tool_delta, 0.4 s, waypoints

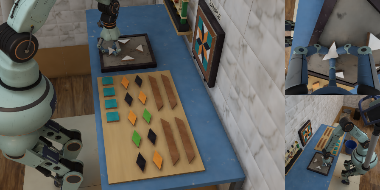R -144 983 1345, 0 100 0, 98 0 18, 24, tips 0 -20 132, 17 10 132, -18 10 132. Base. Camera 1003, 1 69 73, 100 -1 0

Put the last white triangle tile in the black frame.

R500500499500500500510t500492500i507504500m493504500 B499500500
